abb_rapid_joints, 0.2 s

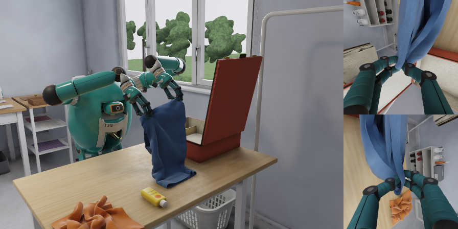R joints 106 61 -57 104 -109 79 -111, 610 -95 302, 60 21 -77, 80 -7 60, 0, tips 0 -8 144, 12 10 147, -12 9 147. L joints 127 51 -75 96 -108 98 -111, 602 100 350, 61 21 -76, -79 8 -61, 0, tips 0 5 144, 12 -13 144, -12 -8 147. Torso joints 425. Base. Camera 1625 -822 624, -73 63 -25, 65 76 -1
T_ROB_R: MoveAbsJ [106.3,60.6,-57.4,104.3,-108.7,78.5,-111.0], vmax, fine, tool0;
T_ROB_R: g_MoveTo 0.5;
T_ROB_R: Set_thumb [0.0,-7.9,143.8];
T_ROB_R: Set_index [11.5,10.4,146.9];
T_ROB_R: Set_middle [-11.5,8.9,147.0];
T_ROB_L: MoveAbsJ [127.3,50.6,-75.2,95.5,-108.4,97.6,-110.8], vmax, fine, tool0;
T_ROB_L: g_MoveTo 0.0;
T_ROB_L: Set_thumb [0.0,5.0,144.0];
T_ROB_L: Set_index [11.5,-12.7,144.2];
T_ROB_L: Set_middle [-11.5,-7.8,146.8];
Set_torso [425.4];
Set_base [0.0,0.0,0.0];

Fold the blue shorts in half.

T_ROB_R: g_MoveTo 0.0;
T_ROB_R: Set_thumb [0.0,15.8,129.9];
T_ROB_R: Set_index [11.5,-11.6,135.7];
T_ROB_R: Set_middle [-11.5,-13.7,135.2];
T_ROB_L: g_MoveTo 0.3;
T_ROB_L: Set_thumb [0.0,-19.2,128.3];
T_ROB_L: Set_index [11.5,1.2,137.9];
T_ROB_L: Set_middle [-11.5,15.3,134.6];
Set_base [0.1,0.1,0.0];
